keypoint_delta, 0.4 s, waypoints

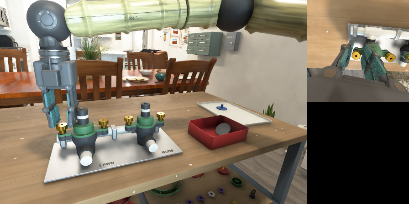R -231 188 418, 0 100 0, 98 0 17, 31. Camera 1105, 1 31 95, 100 -4 0

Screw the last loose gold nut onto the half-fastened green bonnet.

R491498495512501469490501530
